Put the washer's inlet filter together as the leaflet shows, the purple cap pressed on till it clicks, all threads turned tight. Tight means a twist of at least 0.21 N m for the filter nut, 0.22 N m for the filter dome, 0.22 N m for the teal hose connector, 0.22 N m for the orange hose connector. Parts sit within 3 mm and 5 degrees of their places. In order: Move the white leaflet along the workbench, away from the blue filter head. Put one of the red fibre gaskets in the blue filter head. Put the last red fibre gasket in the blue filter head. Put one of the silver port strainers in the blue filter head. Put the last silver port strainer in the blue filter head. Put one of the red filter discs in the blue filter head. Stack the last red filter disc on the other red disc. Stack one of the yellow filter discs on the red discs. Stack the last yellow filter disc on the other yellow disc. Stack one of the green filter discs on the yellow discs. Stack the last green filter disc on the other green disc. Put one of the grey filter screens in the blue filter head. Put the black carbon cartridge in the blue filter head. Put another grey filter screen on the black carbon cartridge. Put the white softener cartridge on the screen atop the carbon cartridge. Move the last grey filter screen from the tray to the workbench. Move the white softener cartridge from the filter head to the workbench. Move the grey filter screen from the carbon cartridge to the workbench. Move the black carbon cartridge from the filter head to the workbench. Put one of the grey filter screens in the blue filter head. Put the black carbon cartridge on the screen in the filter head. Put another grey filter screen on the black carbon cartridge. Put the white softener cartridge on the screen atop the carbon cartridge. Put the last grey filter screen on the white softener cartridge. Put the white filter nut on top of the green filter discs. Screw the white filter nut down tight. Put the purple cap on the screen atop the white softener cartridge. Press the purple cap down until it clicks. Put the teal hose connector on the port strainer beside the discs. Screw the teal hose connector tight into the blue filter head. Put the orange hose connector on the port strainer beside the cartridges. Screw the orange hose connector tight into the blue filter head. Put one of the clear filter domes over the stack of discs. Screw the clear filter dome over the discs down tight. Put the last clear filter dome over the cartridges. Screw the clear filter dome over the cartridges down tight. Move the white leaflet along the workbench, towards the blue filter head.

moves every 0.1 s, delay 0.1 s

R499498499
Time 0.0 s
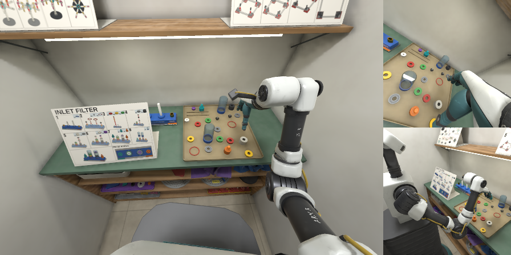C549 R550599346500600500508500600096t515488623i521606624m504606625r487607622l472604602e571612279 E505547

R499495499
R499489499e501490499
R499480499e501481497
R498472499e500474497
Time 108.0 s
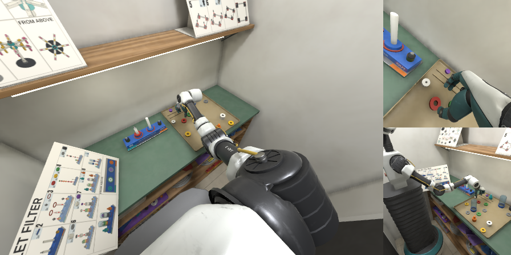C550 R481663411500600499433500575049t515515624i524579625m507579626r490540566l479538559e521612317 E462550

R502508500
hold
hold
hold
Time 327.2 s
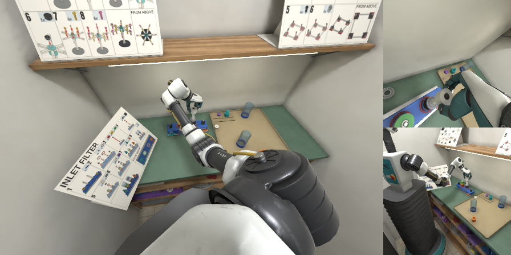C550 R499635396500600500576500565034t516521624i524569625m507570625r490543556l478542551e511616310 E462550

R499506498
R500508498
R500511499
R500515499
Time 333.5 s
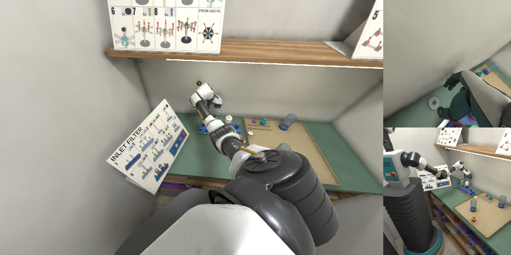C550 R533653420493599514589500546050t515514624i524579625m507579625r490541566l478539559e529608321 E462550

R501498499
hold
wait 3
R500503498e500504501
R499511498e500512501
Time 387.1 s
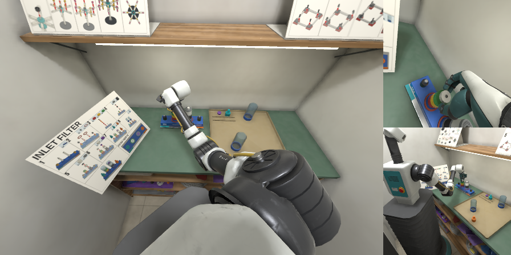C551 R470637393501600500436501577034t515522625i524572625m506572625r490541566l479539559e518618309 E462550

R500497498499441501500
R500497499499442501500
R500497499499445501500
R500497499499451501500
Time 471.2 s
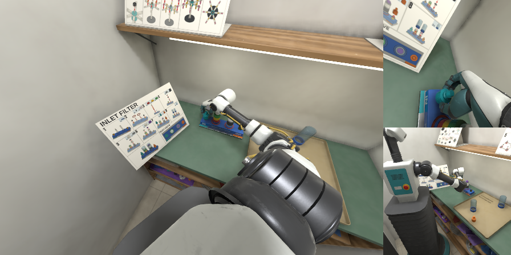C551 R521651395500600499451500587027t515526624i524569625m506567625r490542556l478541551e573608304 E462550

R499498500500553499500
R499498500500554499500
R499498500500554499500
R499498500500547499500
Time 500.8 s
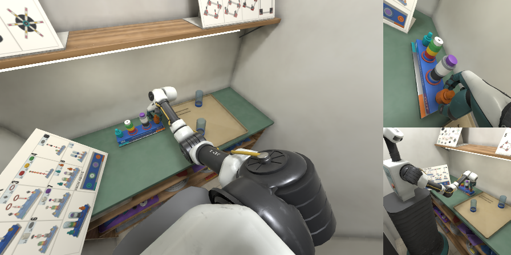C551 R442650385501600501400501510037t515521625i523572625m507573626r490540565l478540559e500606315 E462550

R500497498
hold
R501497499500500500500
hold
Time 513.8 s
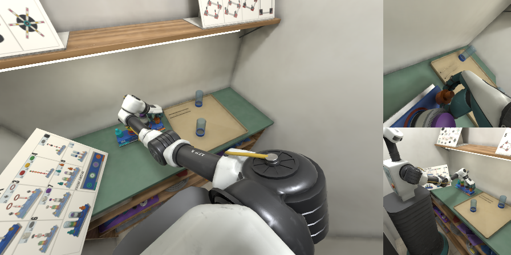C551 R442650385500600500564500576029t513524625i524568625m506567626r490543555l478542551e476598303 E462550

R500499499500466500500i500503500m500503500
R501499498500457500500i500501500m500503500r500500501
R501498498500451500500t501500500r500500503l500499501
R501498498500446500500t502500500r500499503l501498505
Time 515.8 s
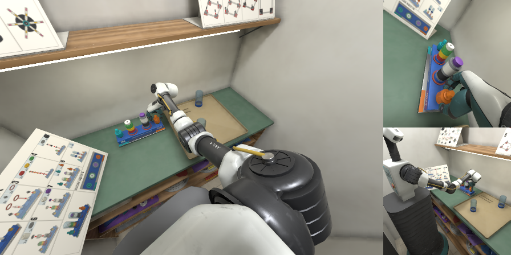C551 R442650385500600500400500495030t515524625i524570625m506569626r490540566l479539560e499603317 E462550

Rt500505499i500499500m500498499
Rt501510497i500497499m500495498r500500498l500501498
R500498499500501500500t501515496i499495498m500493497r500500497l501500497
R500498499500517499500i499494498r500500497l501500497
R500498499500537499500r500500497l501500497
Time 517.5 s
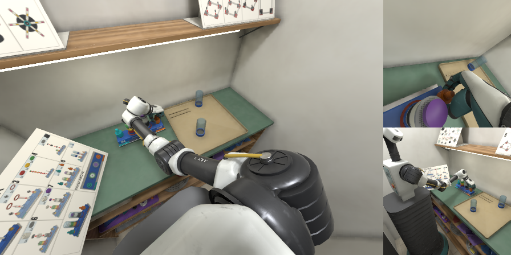C551 R442651385499600500549501587027t513525624i524567625m506567625r490542557l478541552e481607298 E462550

R500497499500517499500
Rt506515496
hold
hold
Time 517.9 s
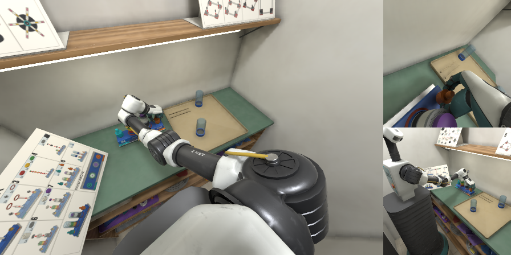C551 R442651385500600500567500575027t513525625i524567625m506567625r490543556l478542551e476598303 E462550

Rt502508498i500497499m500497499
R500497500500498500500t499500500i500499500m500501500
R500498500500495500500t499498500i500502500m500502500
R500498499500491499500t500496500i500504500m500505500
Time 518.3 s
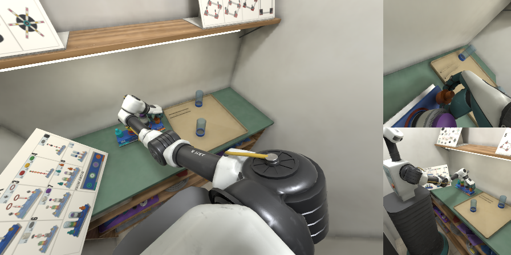C551 R442650385499600500565500576030t513523625i524568625m506568625r490543556l478542551e476598302 E462550

R500499499499479499500t500496500i500505500m500505500
R500499498499466500500i500502500
R501499498500457500500t501499500i500501500r500499502l500499501
R501498498500451500500r500500504l501498505
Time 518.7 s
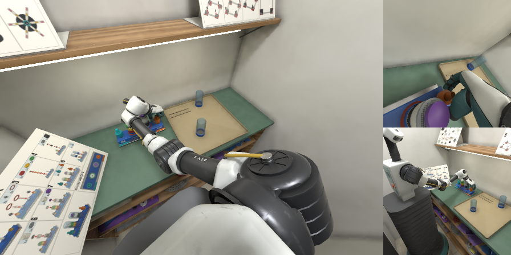C551 R442651385500600499530501595038t513519625i524572625m506573626r490543556l478542551e483609296 E462550

R501498499500446500500t502501500r500499504l500499504
R500498499500445500500r500498507l501498504
R500498499501444501500r500498505l501498503
R500498499500444501500r500498503l501499503
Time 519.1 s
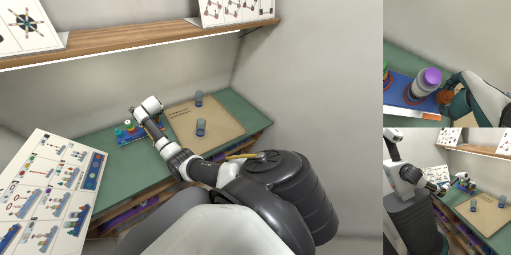C551 R442651385501600500458501591038t515520625i524572625m506573626r490541564l479539557e493617296 E462550

R500498499500444501500r500500502
R499497499500444501500r500500502l500500501
R499498498500443500500l500500501
R500498498499445500500l500500501
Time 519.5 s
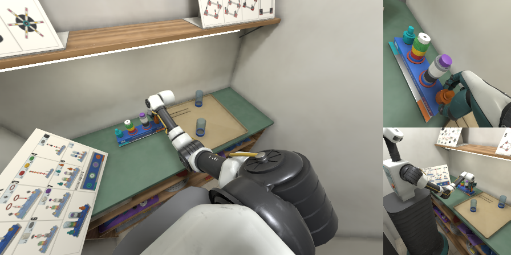C551 R442651385501600501411500546038t515520625i524572625m506573626r490540566l479538558e499616304 E462550

R500497499499453501500
R500497499499473501500
R500497498499489501500
R501498497
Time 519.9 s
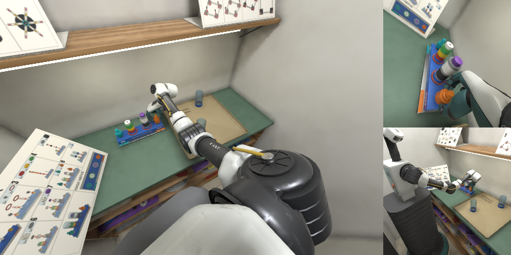C551 R442651384500600500400500495038t515520625i524572625m506573626r490540566l478539559e499604316 E462550

hold
Rt500504500i500497500m500496500
Rt500506500i500496500m500495500
Ri500496500m500495500
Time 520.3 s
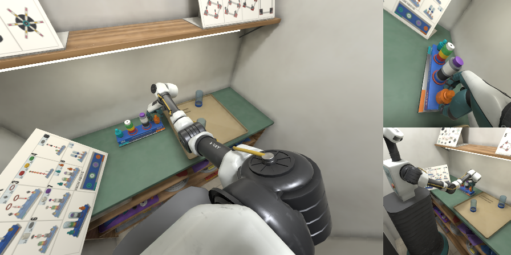C551 R442651385500600500400500495032t515523625i524570625m506570626r490540566l478539559e499603317 E462550

Rt500505500i500495500m500494500
Rt500500499i500501500m500494500
Rt500505499i499498500m500498499
Rt501511498i499496499m500497498r500500497l501501498
Rt501512498
R500498498500502500500t501510498m500496498r500500497l501501497
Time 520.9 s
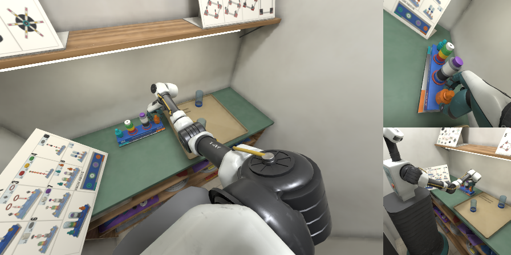C551 R442651385500600500400500495028t515525625i524569626m506568626r490540565l479539558e500603317 E462550

R500498498500517499500t501510498i500495499m500494498r500500497
R499499498500537499500i499494499r500500497l500500498
R499499498500551500500t501511498r500500497l500500498
R500498498501556500500t502512497r500500497l500500498
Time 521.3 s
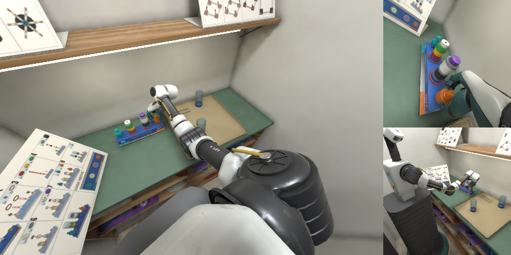C551 R442651385501600500402501518027t515526625i524568625m506567625r490540561l479540556e501609312 E462550

R500499499500558500500t502514496i499494498m500494498l500501498
R499499499500557500500r500501497l500501498
R499498499501557499500i499493498l500501498
R499498499501556499500t503514497i499494499
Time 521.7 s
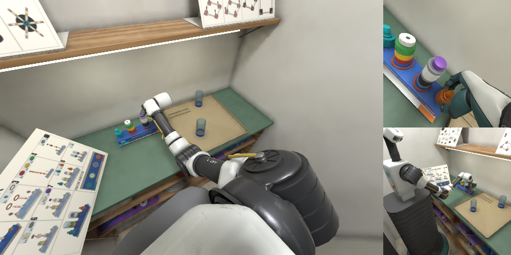C551 R442651385499600499449501586027t514525624i524568625m507567625r490541558l478541552e493617296 E462550

R499498499501555499500r500501499l500501499
R499498499500555499500
R499498500500552499500
R499498500501546499500r499501499
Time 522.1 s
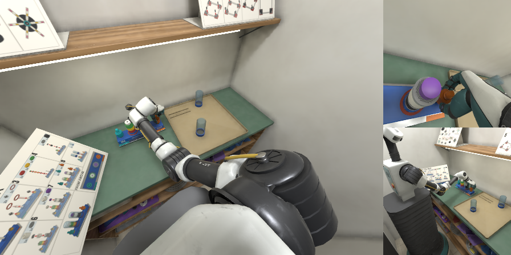C551 R442651385499600499512501599027t514525624i524568625m507567625r490542557l478542551e485613295 E462550

R499498500501541499500
R499498500500532499500
R500497500500517500500
hold
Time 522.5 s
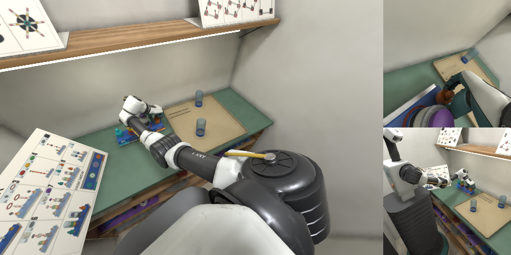C551 R442651385500600500565500576027t513525624i523567625m506567625r490543556l478542551e476598303 E462550

Rt506515497
hold
Rt504511498i500496499m500496499
R499498500500499500500t501504500i500499500m500499500
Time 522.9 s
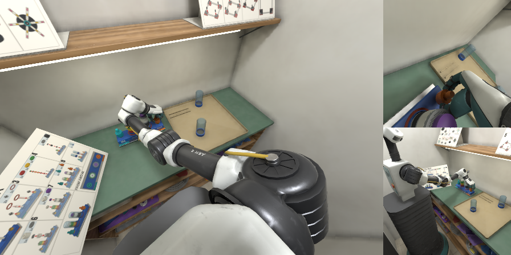C551 R442651385500600500567500575027t514525625i523567625m506567625r490543556l478542551e476598303 E462550

R499498500500498500500t499499500i500501500m500501500
R500498500500495500500t499497500i500503500m500503500
R500498499500491499500t500496500i500505500m500505500
R500499498500479499500
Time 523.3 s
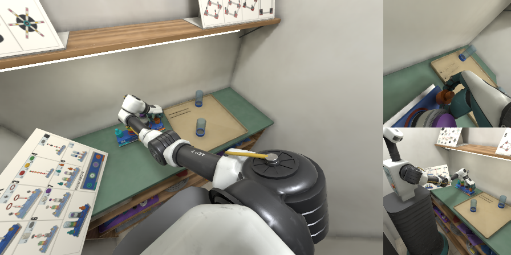C551 R442651385499600500565500576031t512522625i524568625m506568625r490543556l478542551e476598302 E462550

R500499498500467500500
R501499498500457500500t501500500m500501500r500500503l501498502
R501498499500450500500r500499504l500499503
R500498499500445500500t502501500r500498507l501498506
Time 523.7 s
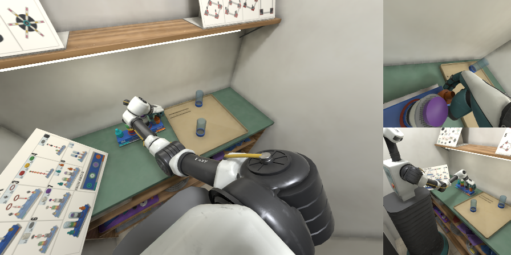C551 R442651385500600499531501595038t513520625i524573626m506572625r490542557l478541552e483609296 E462550

R500498499500444501500r500500504
R500498499500444501500r500501503l500500503
R500498499500444501500r500500502l500500502
R499498499500443501500r500500502
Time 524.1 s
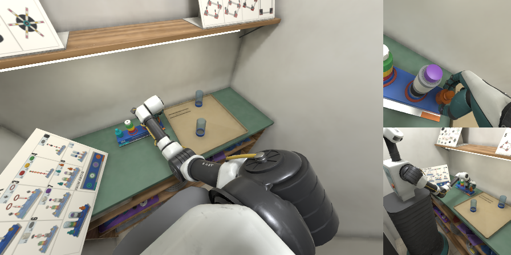C551 R442651385501600499450501587037t515520625i524573626m506572625r490542563l478540557e496617298 E462550

R499497499500444501500
R500498499500444500500r500499501l501500501
R500498499500445501500r500499501
R500497498499453501500
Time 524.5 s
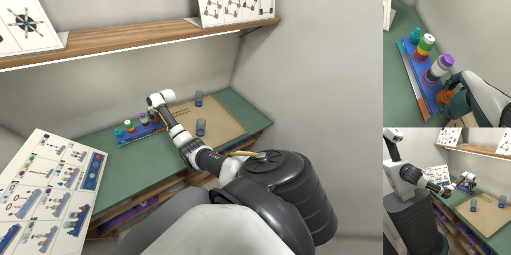C551 R442651385501600501404501529037t515520625i524573626m506572625r490541565l479539559e500610311 E462550

R500496498499472501500
hold
hold
hold
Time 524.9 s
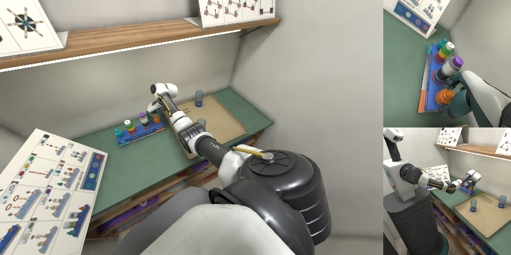C551 R442651384500600500400500495037t515520625i524573626m506572625r490541566l479539559e500604316 E462550

Rt500505499i500496500m500497500
Rt500507499i500494500m500495500
Rm500495500
Rt500499500i500499500m500495500
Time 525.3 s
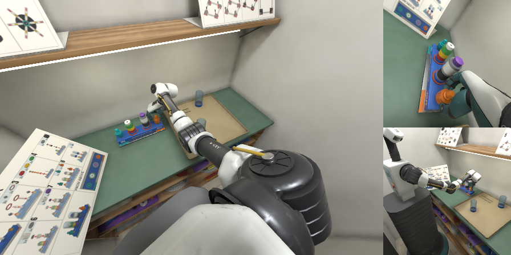C551 R442651385500600500400500495030t515524624i524569626m506569625r490541566l479539559e499603317 E462550

Rt500502500i500498500m500499500
Rt501507499i499495499m500498499r500500499l500500499
Rt501513497i499493498m500496498r500500497l500500497
hold
R500498498500501500500t501512497i499493498m500495498r500500497l501500497
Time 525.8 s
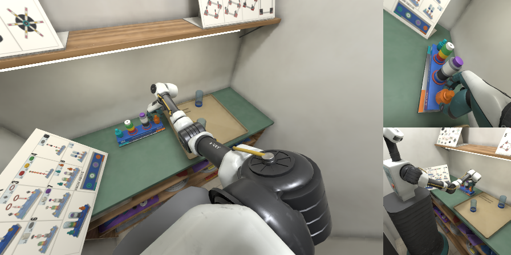C551 R442651385500600500400500496028t515525624i524568625m506568625r490541563l479539557e499604317 E462550

R500498498500516500500r500500497l501501498
R500499499500537500500t501512497m500494498l501501498
R500499498500551500500t502513497i499492498r500500497l500500498
R500498498500556500500l500500498
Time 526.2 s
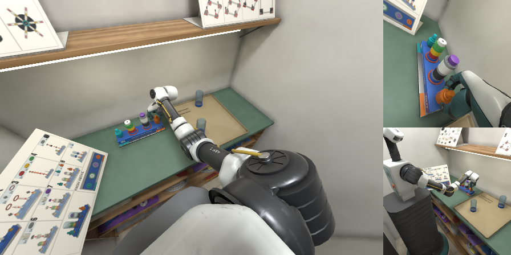C551 R442651385500600500404500526027t514525624i524568625m507567625r490541560l479540555e501609312 E462550

R499498499500557499500r500501497l500500498
R499499499500558499500l500501498
R499498499501558499500
R499498499501556499500
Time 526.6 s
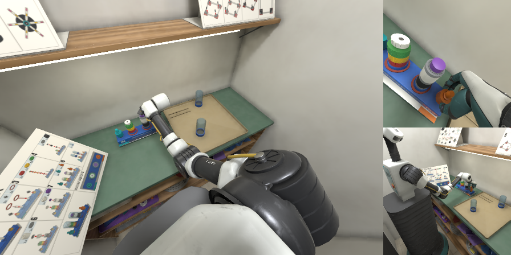C551 R442651385500600499449501586027t514525624i524567625m507567625r490541557l478541552e496617299 E462550

R499498499501556499500t502514497r500501499l500501499
R499498499501555499500
R499498499501552499500
R499498499501546499500
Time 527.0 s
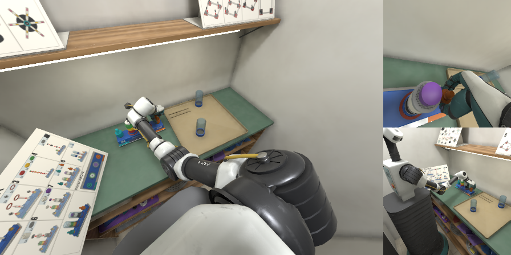C551 R442651385499600499529501596027t514525624i524567625m507567625r490542556l478542551e483610296 E462550

R499498500500541499500
R500498500500531499500t505514497r499501499
R500497499500517499500
hold
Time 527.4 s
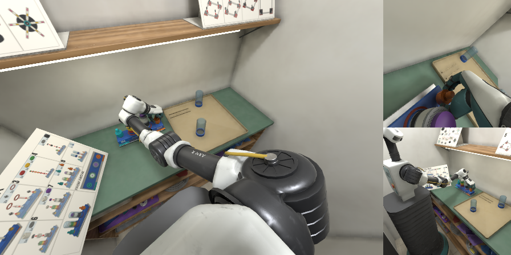C551 R442651385500600500566500575027t513524624i524567625m507567625r490543556l478542551e476598303 E462550

hold
hold
R500498500500499500500t502507499i499497500m500498500
R500498500500498500500t499500500i500499500m500501500
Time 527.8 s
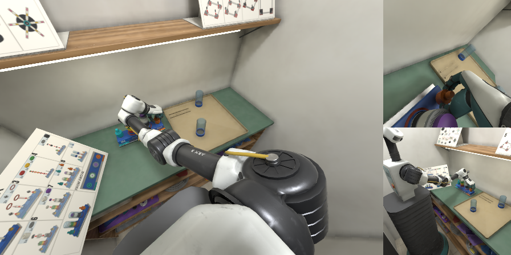C551 R442651385500600500567500575027t514524624i524567625m507567625r489543556l478542551e476597303 E462550

R500498499500495500500t500498500i500502500m500502500
R500498499500491500500t500496500i500504500m500504500
R500499499500479500500i500504500m500504500
R500499499500467500500
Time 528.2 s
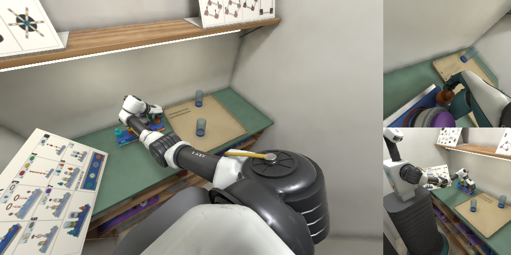C551 R442651385500600500559500580034t513521625i524570625m507570625r489543556l478542551e477600301 E462550

R501499498500457500500t501500500i500502500m500502500r500498504l500498504
R500498498500450500500r500499504l500499503
R500498498500446500500t501501500r500498507l501498506
R500498499501445500500l501500503
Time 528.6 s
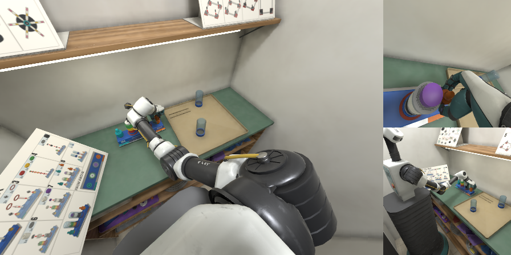C551 R442651385500600499495501600037t514520624i524572626m507572625r490541560l478540555e488615295 E462550

R500498499501444501500r500500503l500500503
R500498499500444501500t501500500r500500502l500500502
R500498499500443501500r500500502
R500498499500443500500
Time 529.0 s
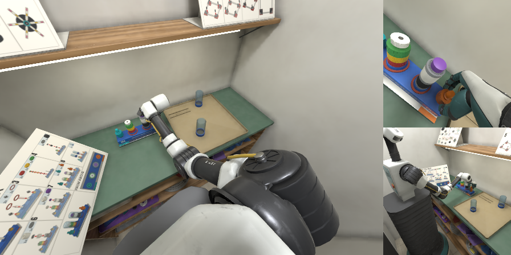C551 R442651385501600500428500569037t515520625i524572626m507573625r490540565l478540558e498617301 E462550

R499498499499444500500r500500502l501500501
R499497499499446500500
R500497498499454501500
R501497498499472501500l500499501
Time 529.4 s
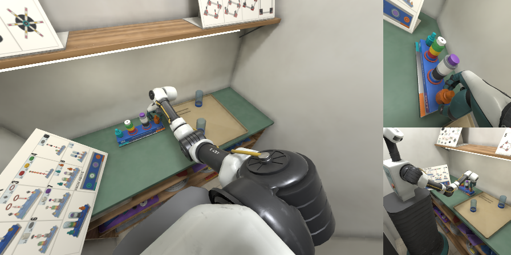C551 R442651385501600501400501505037t515520625i524572626m507573625r490540566l479540559e500606315 E462550

R501497497499489501500
hold
hold
Rt500504500i500496500m500497500
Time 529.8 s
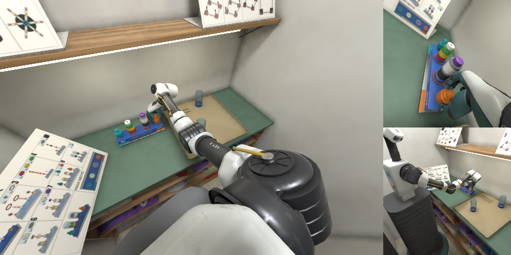C551 R442651384500600500400500495037t515520625i524572626m507573625r490540566l478539560e500604317 E462550

Rt500506500i500495500m500495500
Ri500495500
Rt500500499i500499500m500495500
Rt500504499i500497499m500499499r500500499l501500499
Rt500509498i499495499m500497499r500500498l501501498
R500498499500501500500t501514497i499493498m499495498r500500497l501500497
